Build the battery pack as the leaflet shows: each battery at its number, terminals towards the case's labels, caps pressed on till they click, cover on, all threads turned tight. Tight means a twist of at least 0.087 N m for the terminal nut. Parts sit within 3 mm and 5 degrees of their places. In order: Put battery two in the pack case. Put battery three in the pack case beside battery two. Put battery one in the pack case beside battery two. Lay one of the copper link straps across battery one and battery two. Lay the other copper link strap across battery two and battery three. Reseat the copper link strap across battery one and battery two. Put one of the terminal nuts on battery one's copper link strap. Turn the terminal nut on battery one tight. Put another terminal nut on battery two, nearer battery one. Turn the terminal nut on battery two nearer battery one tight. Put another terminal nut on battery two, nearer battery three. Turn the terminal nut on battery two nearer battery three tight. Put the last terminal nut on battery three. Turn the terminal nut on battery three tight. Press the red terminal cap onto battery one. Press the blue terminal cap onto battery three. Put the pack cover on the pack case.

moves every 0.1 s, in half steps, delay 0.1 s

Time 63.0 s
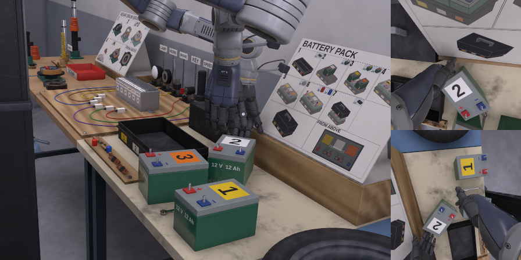C519 R529579517520570569480572433000t556604575i521600626m504597626r487610621l468603603e532512427 L539604549479569431480428433000t554397576i521393624m503388625r486391622l468395602e473531598

Lm500501500
Lm500501500
hold
hold
L498498502
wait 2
Rm500499500
Ri500506498m500510500
Ri501507498m500512499
Ri501507498m500511499
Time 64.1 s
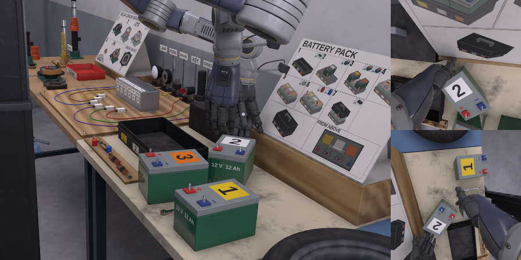C519 R529579517520570569480572433000t556604575i521605624m504604626r487610621l468603603e532512427 L539604550479569431480428434000t554397576i521393624m503391625r486391622l468395602e473531598

Rm500505499
hold
Ri500501500m500501500
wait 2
R500512510
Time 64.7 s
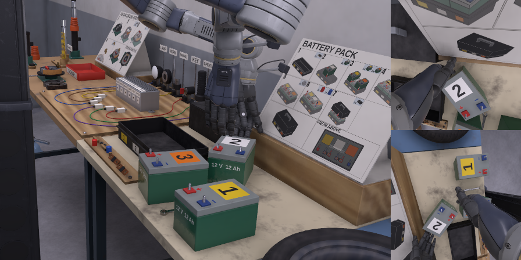C519 R529579517520570569480572433000t556604575i522609623m504609625r487610621l468605602e532512427 L539604550479569431480428434000t554397576i521393624m503391625r486391622l468395602e473531598

R504528523500500498500
R510544536
R513556543
R508560536
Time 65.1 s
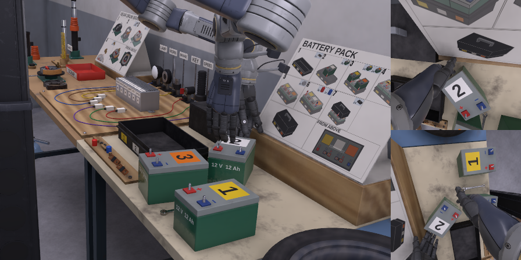C519 R531586523521569569480572434000t556604575i522609623m504609625r487610621l467605602e533515432 L539604550479569431480428433000t554397576i521393624m503391625r486391622l468395602e473531598

R504558523
R502554511
R500550502
R498540502
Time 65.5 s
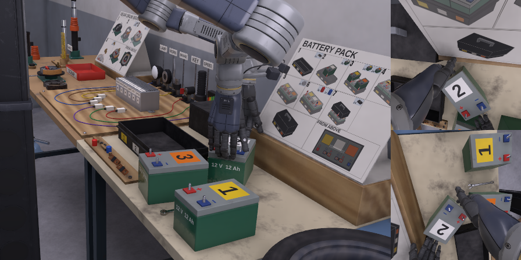C519 R533599527521569569480572434000t556604575i522609623m504609625r487610621l467605602e533522439 L539604550479569431480428433000t555397576i521393624m503391625r486391622l468395602e473531598

R498532502
R498518500
hold
hold
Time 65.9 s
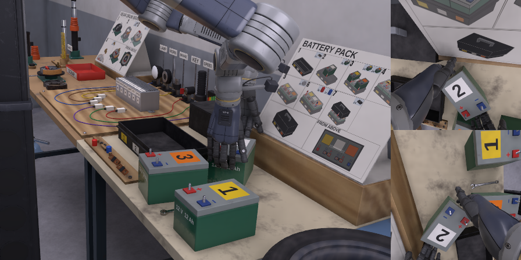C519 R533605527521569569481572434000t556604575i522609623m504609625r487610621l467605602e531525440 L539604550479569431480428434000t554397576i521393624m503391625r486391622l467395602e473531598

hold
R501500508500502500500 L495504493498500500500
R503502517502502500500 L492510485
R503502519504500499500 L491508480496500501500
R505500521507500497500 L490506474493502503500i500498499
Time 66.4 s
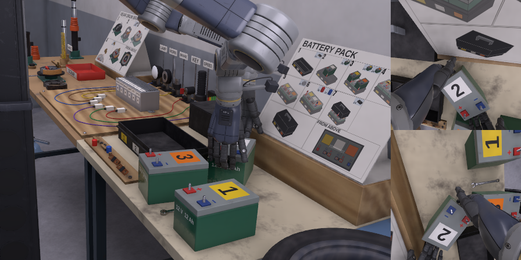C519 R533606529521569569480572434000t556604575i522610622m504612624r487610621l467605602e531526442 L539605548480569431480428434000t555396575i521392623m503390625r486391622l467395602e473532597

R506500525i499496502m499495502r500499500 L489506468m500503501
R507500530508500499500i498492503m499490503r500496501 L488506462491502503500m500506503r501503501
R509502534512498498500m499486504r500492502 L486506459487502504500m501511504r501506502
R508502536517498495500i499489504m499485504r501488503 L485508455485502506500i501504502m502513504r502510503e502508488
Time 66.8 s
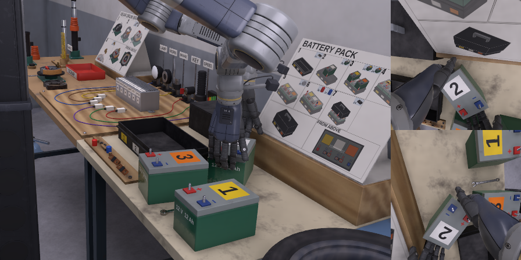C519 R534605530521570568480571433000t556604575i521614620m504617623r487614619l467605602e532526444 L539605547480570431480429433000t555397576i521387621m502384623r486387620l468395602e473532597

Rm499484504r501485504 L485508457483502505500i502507503m502516504r503515504
Rm500483504r501485505 Lm502517504r503517505
R508500536519502495500m500483504 L484510459m502517504
Rr501487505 Lm502517504r502517505
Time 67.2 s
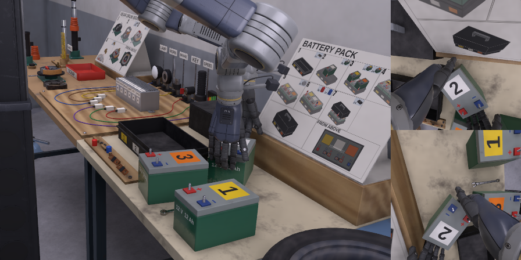C519 R533606530520571568480571432000t556604575i521614621m504615623r487612619l467605602e532526445 L538605547480570432481429433000t555397576i522385620m503384623r487387620l467395602e474531597

Ri499490504r502486505 Lr501517505
Rm501484504r502485505 L485508455r500517505
R512498540523502494500r502483504 L484506451479502505500i502507503
R513496545 L482506446477502504500r499517505
R513494545525500494500 L482504446
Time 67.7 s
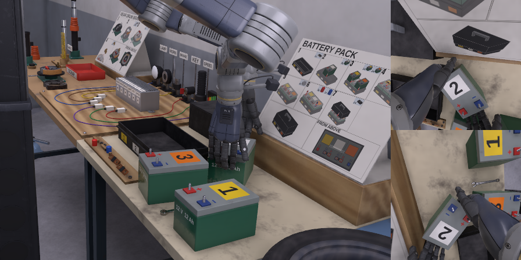C519 R533606530520571568480571432000t556604575i521614620m504616622r487613620l467605602e532526445 L538605546479570432480429433000t555397576i522385620m503383622r487386620l467395602e474531596

R513490545526500492500r501483505 L482502446477504504500r499517505
R511488542526502492500m500483504r500483505 L482500446
R512484540r500483505 L484498449r500517505
R510480540m500482504r500483505 L484496451
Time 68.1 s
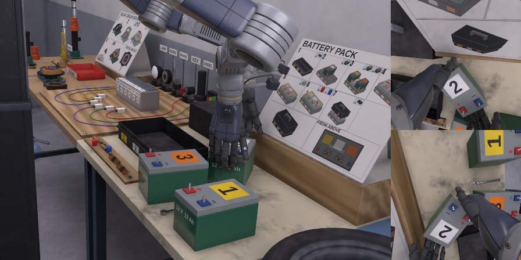C519 R534605531520570569481572433000t556604575i521617619m504619621r487616619l467605602e532526444 L538604546479569431480428434000t555397576i522382619m503380621r486384618l467395602e474532597

R510478540 L484494451
R508474540r501482506 L484492451r500518506
R508474538 L483490453
R506474537m500480505
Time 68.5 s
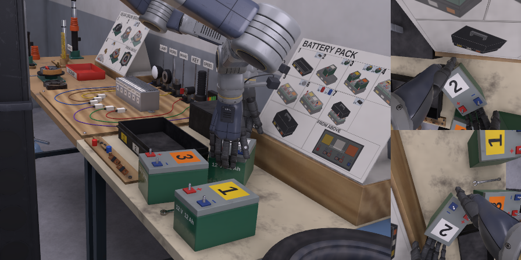C519 R534604531521568570481573435002t556604575i521619618m504622620r486619617l467605602e532525443 L538603546478568430480427435003t555397576i522380618m503378620r486381618l468395602e473532597

Rm500480505 Lr499519506
Rm500481505 Lr499519506
Rm500481505
Rm500482505 Lr500518507
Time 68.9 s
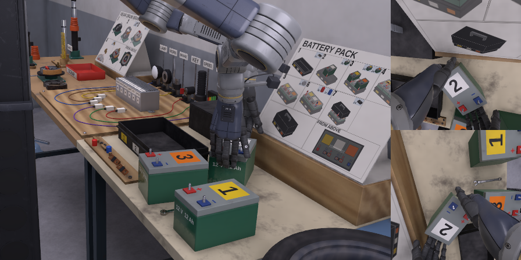C519 R534603532521567571482574435003t556604575i521620617m504622620r487619617l467605602e532525443 L538603546478568430480427435004t555397576i522379617m503377620r486381617l468395602e473532597

R506476537 L484490451
R506474537 L482488450r500518506
R506470537m500482505 L482484450r499518507l499501501
R506466537 L482480450r499518507l499503501
R504464537m500482505 L484476451483500503500l499504502
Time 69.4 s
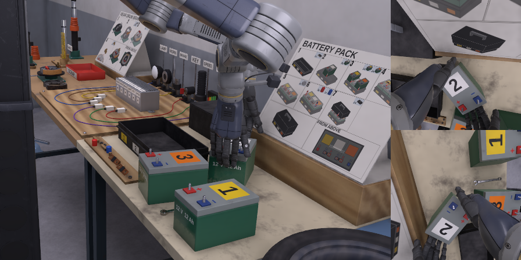C519 R534603532521567571482574435003t556604575i521620617m503623619r487620617l467605602e532525442 L538603545478568430480426435005t555397576i523378616m504375619r486379616l468394601e473532598

R504466535m500483505 L484474451r500518507l500505503
R504470535 Ll501505503
Ll501502501
Lr500519508l500498499
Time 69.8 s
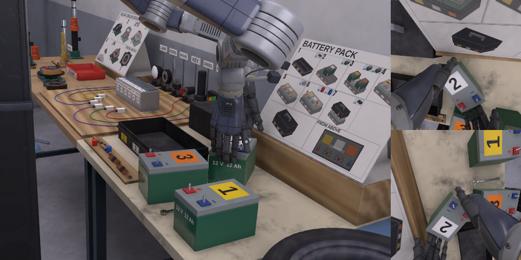C519 R534600532521567571481574435004t556604575i520621617m503624619r487620617l467605602e533524442 L538601545479567429480426436007t555397576i524376615m504373619r486376615l467398604e473531598

Lr500518508l500496498
R505478533 L483486455
R504484527515502496500 L484490463489502504500
R501488518511502498500m500483505 L486494471491500503500r500518508
R498494512509502497500 L491498480494500501500r499517507
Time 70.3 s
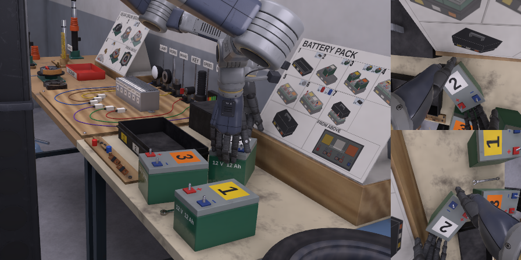C519 R534600532521567571481574436004t556604575i520621617m503624619r487620617l467605602e532524442 L538601545478567429480426436007t555397576i524376615m505373619r486376615l467396602e473531598

R495498505506500499500r500481506 L492502489496500501500m501524507
R496502501504500499500m500487504r500484505 L495504495496500501500i500511505m501520505
R494504497502502500500m499488503r500486504 L496504499498500502500m501517504r500512505e507496497
R493506493502502500500m500490502r500488503 L497506506500498502500i501506502r500511504
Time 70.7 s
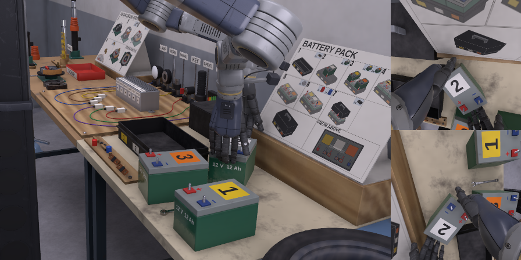C519 R534602530521568570481573434000t556604575i521611622m503613623r487610621l467605602e532524441 L539602547479568430480427435000t555397576i524385620m505382623r486385619l468396602e473531598

R491510490500502502500i499494502m500491501r500491502 L498508510500498500500i501504502m501512503r500510503
R493512493m500495501r500495501 L499510508500500500500i501503501m501510502r499509502
R495512495500500500500m500496501r500499500 L497510506
R498506498500500500500i499500500r500498501 L497508504500498502500m500503501r499502501
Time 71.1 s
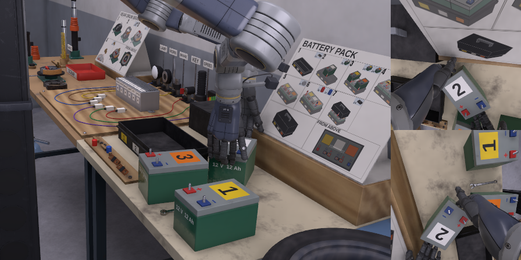C519 R532604527521570569480572433000t556604575i520601626m503602625r487600624l467605602e532525440 L539604550480569431479428434000t555397576i525390623m506393625r486396623l468396602e473531598

R500502500i500501500 Lt500499498
Lm499500500
Rr500499500 L500506502t500499497r500501500
Lt501499497
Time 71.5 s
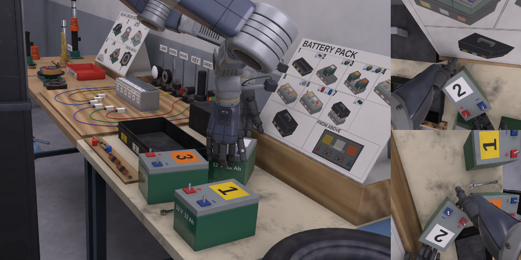C519 R532605527521570569480572433000t556603575i519601626m503600625r487598624l467605602e531525441 L539604550480570432479429433000t556398577i526392623m507394626r485396623l467396602e473531598

hold
L500504502497500504500m500500501r501501500
R502500500
R504500501
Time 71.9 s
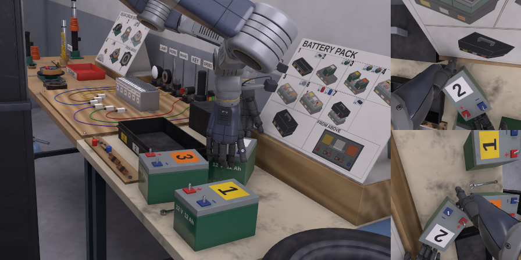C519 R532605527521570569480572433000t556603575i520601626m503600626r487598624l467605602e531525440 L539605550481570432479429433000t557398577i526392623m506393626r486396623l468396602e473531598

Lt501499497m499501500
R500498502 Lr500500501
R500498502 Lt501499497m499500500
hold
L501504504t500500501i496504502m502512502r499507501
Lt500500501m502511502r499504500
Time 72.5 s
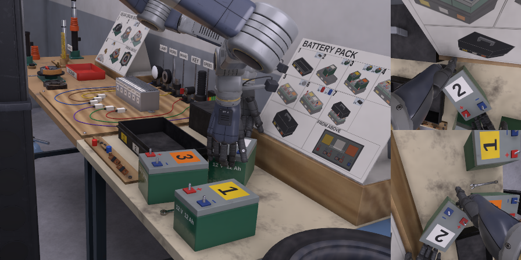C519 R533605527521570569480572433000t556603575i520601626m503601625r487598624l467605602e531525441 L539604550480570432479429433000t557398576i526392623m506392626r486395623l468396602e473531598

Lt500500499i496502501m502509501r499500499
Lt500499498i499497499m500503500r499493498
Lm499498499r500488497
Lm498494499r501494499
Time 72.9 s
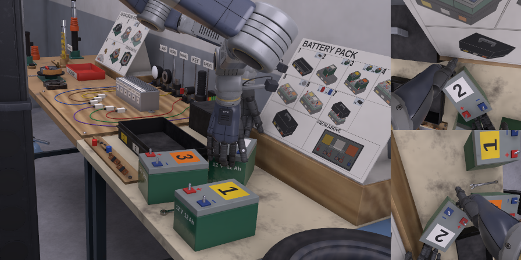C519 R533605527521570569480572433000t556603575i520601626m503601625r487598624l467605602e531525441 L539605550481571432479429433000t557399578i521394624m507396626r485396623l467396602e473531598

Lm497489498r501500500
Lm497490498
Lm500498500
Lm501504501
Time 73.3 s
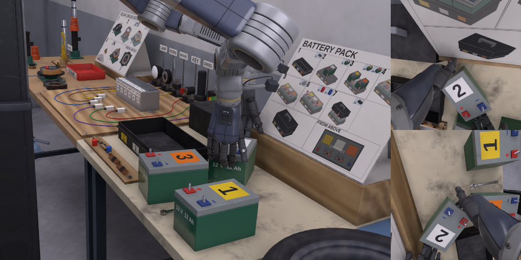C519 R533605527521570569480572433000t556603575i520601626m503601625r487599624l467605602e531525441 L539605550480570431480428433000t555398577i521392623m504387625r486391622l468395602e473531598

Lm502505501
hold
Lm501501500
Ri501505499m500503501r500502501 Lm500501500
Ri502506498m500508500r500504500
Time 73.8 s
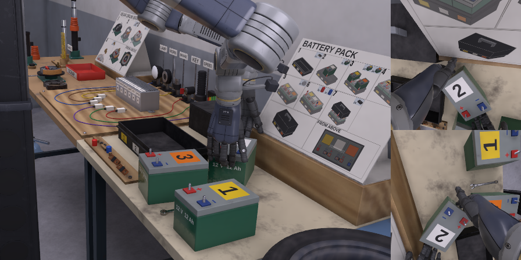C519 R533605527521570569480572433000t556603575i520602626m503601625r487599624l467605602e531525441 L539605550480570431480428433000t556398577i521392623m506390625r486391622l468396602e473531598

Ri502506498m500511499r500506499
Rm500507499r500509498
Ri500503499m500502499r500507498
Rr500504498
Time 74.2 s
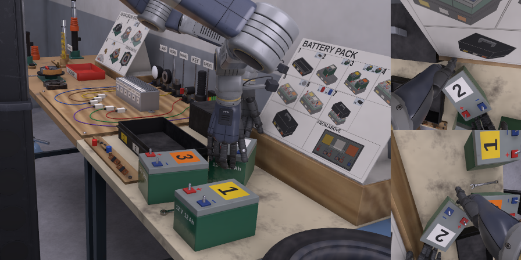C519 R533605527521570569480572433000t556603575i522608623m503611625r487607623l467605602e531525441 L539605550480570431480428433000t556398577i521392623m506391625r486391622l468396602e473531598

Rm501499500
Rr500501499
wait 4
R496500499
hold
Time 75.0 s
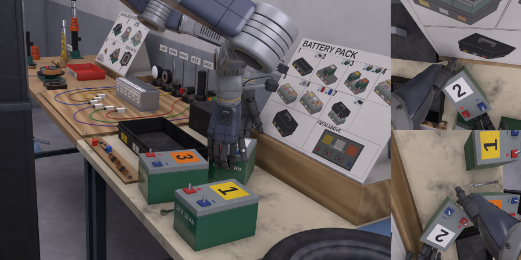C519 R533605527521570569480572433000t556604575i521609623m504610625r487610621l467605602e531525441 L539605550480570431480428433000t556398577i521392623m506391625r486391622l468396602e473531598

hold
hold
R502500500
L502500500500502500500
R502498502 L504502503500502502500
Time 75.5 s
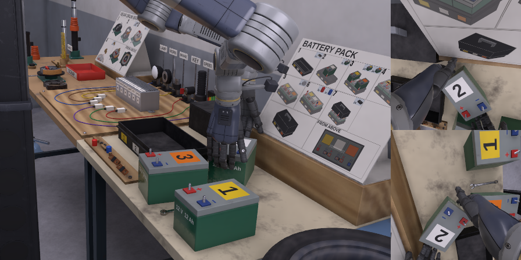C519 R533605527521570569480572433000t556604575i521609623m504610625r487610621l467605602e531525440 L539605550480570431480428433000t556398577i521392623m506391625r486391622l468396602e473531598

R502498502 L506502503
R502500502 L504504503500502502500
hold
hold
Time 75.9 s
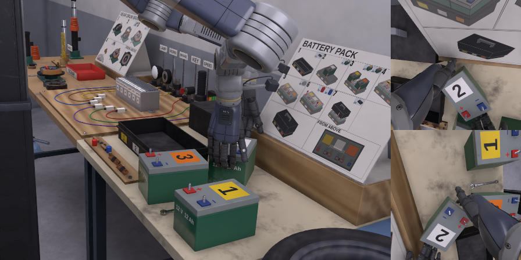C519 R533605528521570569480572433000t556604575i521609623m504610625r487610621l467605602e531525441 L539605550479570432479429433000t554397577i521392623m506391625r486391622l468396602e474531597

hold
hold
R503502509 L501506496495502503500
R505504517502502498500 L500510488493502505500
R505504519506500499500 L497510481491502507500
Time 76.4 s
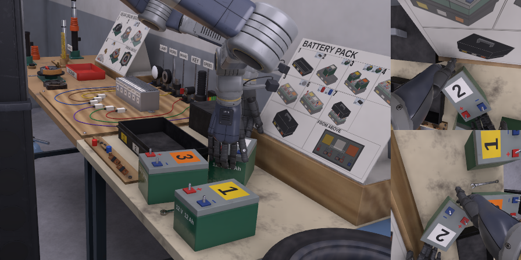C519 R533605528521570569480572433000t556604575i521609623m504610625r487610621l467605602e532525442 L540605550480570432479429433000t553397577i521392623m506391625r486391622l468396602e474531597

R507502521509500497500m500498501 L494510475489502506500
R510500526i500496502m499494502r500499499 L491510468m501502501
R511502530508500499500i500492503m499489503r501496500 L490510464491506507500i500503501m501506503r500502501
R511502534513500496500i500487505m499484504r501494501 L486510459487506508500i500508503m502512504r501506503
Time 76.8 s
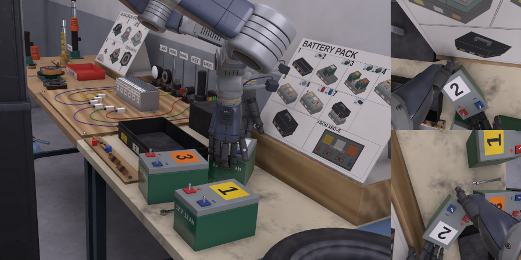C519 R534605530521569569480572434000t556604575i521614621m504616623r487613620l467605602e532526444 L540605548480569430480428434000t555396575i521388622m505386624r485388621l467396602e474532596

R510502536517500495500i501485506m499483504r501489503 L485510457483504507500i501507503r502511504
Rr502486505 L485510457i502507503m503517504r502514505
Rr501487505 Li503507503r502517505
R513500534519500493500r501489505 Li503508504r502517505
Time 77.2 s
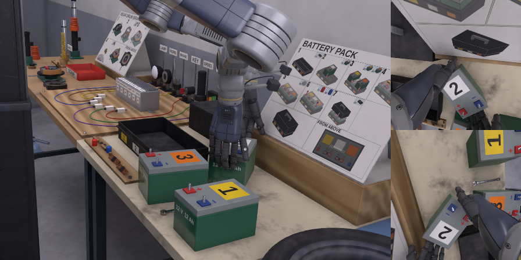C519 R534606531520570568479571433000t556604575i521615620m504617622r487613618l467605602e532526445 L540605547478569431481428434000t557398576i521386620m506383623r486386620l468396602e475532595

Rr501488505 Li502507503m502518504r502517505
R512500536r501487505 L485510457i502508503
R514500541523502494500r501484505 L484508451479502505500i500511504r501517505
R515498545526500492500r501483505 L483508444477504506500m501518503r500517505
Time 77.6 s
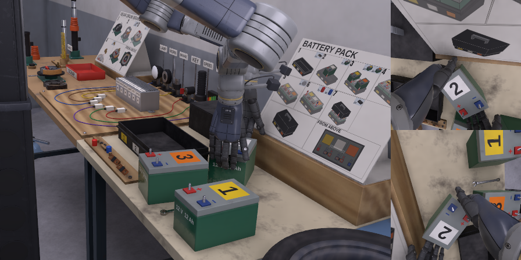C519 R534606531520571568480571432000t556604575i521615620m504617622r487614620l467605602e532526445 L540605547478570432480428433000t558398576i523387621m507384623r486387621l468396602e475531595

R515494547 L481506442475504506500m500517503
R515492547526502492500 L481502440r499517505
R515488545r501483505 L481500440
R513484543r501483505 L481498442
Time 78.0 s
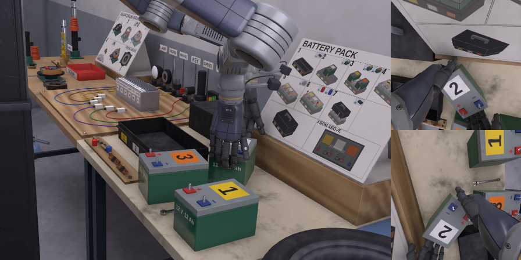C519 R534605532519570568480571433000t556604575i521617619m504619621r487616619l467605602e532526445 L540605547478569431480428434000t557398576i522386621m506384623r485386621l468396602e475532595

R513480543526502490500 L479494442m501517504r501517505
R513478543 L479492442m502517504e499506492
R512474540r501481506 L481492444m502518504r502517505
R512474540m500477506r501481507 L480490446
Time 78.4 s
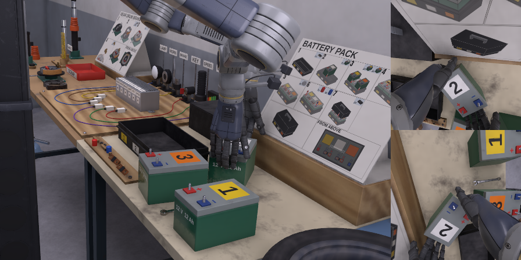C519 R534604532520569569480572434003t556604575i521620617m503623620r487619617l467605602e532525444 L540604547477568431481427435001t557398576i521384619m505381622r485384619l468396602e475531596

R510474540r501481507 L480490446479502505500i501514506
Rr501482506
Rl501499501 L479492446r501519506
Rr501482507l501498501
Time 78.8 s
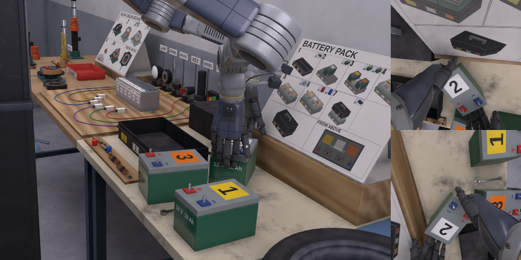C519 R535603532521568571481574435004t556603575i521621617m503624620r487620617l467605602e532525443 L540604547477567430481426436002t557398576i523382619m507379621r486382619l468396602e475531596

hold
R508476538r500483506 L480490448
R508472536l499500500 L480488450
R508468536l498502499 L482484450
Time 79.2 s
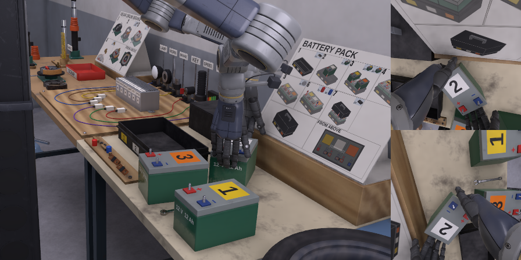C519 R535603532521567571481574435004t556604575i521621617m504624620r487620617l468604602e532525443 L540603546477567429481426436003t557398576i523381618m507379621r487382618l468396602e474531596

R508466536l498505497 L482478448
R506466535 L480474448
R506466535l500502499 L480474450
R508468536l501498501 L480478450
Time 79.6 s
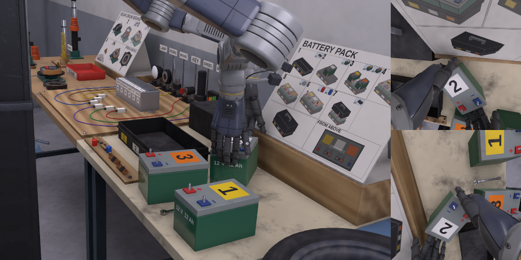C519 R535601532521567571481574436004t556603575i521621617m504624620r486620617l466608600e532524442 L540602546477566429481425437004t557398576i523381618m508378620r487381618l468396602e474531597

R508474536l501497502
L482486450
hold
hold
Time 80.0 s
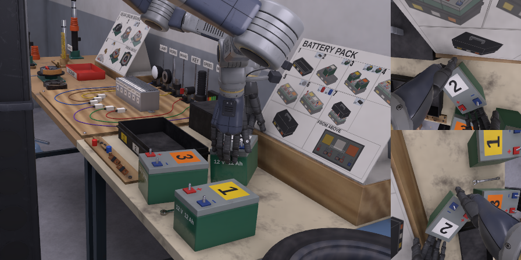C519 R535600532521567571481574436004t556603575i521621617m504624620r486620616l467606601e532524442 L540601546477566428481425437004t557398576i523381618m508378620r487381618l468396602e474531597

R506466535 L482474450
R506456535 L482464450
R508450536r501483506 L482458450
R508450536 L482456450
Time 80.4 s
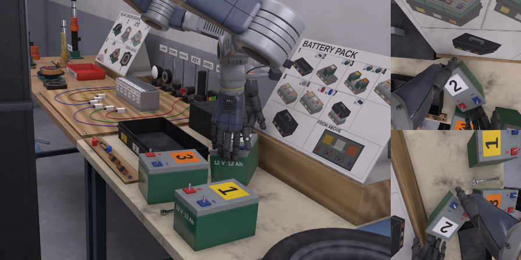C519 R535597532521567571481574436004t556603575i522621617m503624620r486620616l467605602e533522442 L540598546477566428481425437004t557398576i523381618m508377620r487381618l468396602e474529598

R508448536 L481456452
R505452533r500491503 L481458454
R499474504 L493472491r500504501
R502472500 L502472500
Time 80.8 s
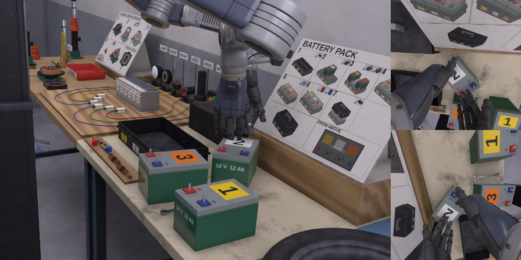C519 R536589537522562575482578440000t556603575i522601626m503601626r487604622l467605602e534520443 L537590540476562426480422441000t557398576i523398626m508398626r487401624l468396602e474529598

R502476500 L502476502e507486507
R500480500 L500480502
L496488501
L496492499
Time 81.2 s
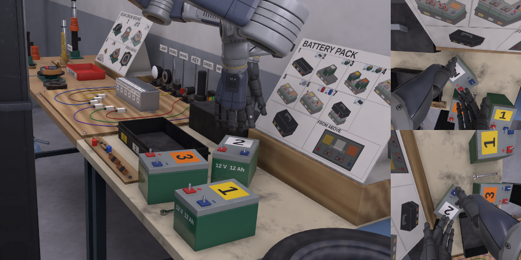C519 R536583537523561576482579441000t556603575i522600626m503600626r487604622l467605602e535518441 L538585540475561425482421442000t557398576i523399626m507400626r487401625l467396602e475526600

Rl500499500 L496496499500502500500
hold
Rl500499501
Rl501497502 Lt514515510i500497499m497500501r501500499l499497498
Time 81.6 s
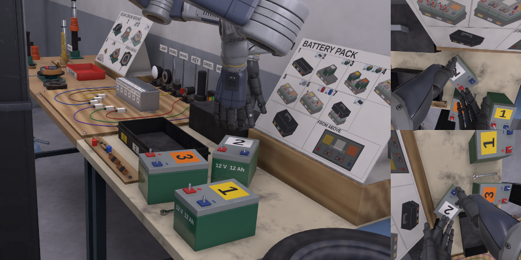C519 R536583537523561576482579441000t556603575i522600626m503600626r487604622l467604602e535518441 L538585540475561425481421442000t557398576i523399626m507400626r487401625l468396602e475526600

R498498500l501498501 Lt514521515i499494498m497494500r500492497l497492494
Rl500501499 Lt514520514i499493497m497491499r500490497
Rl500502499 Lt513521509i499494498r500491497
Rl500500501 Lt516523505
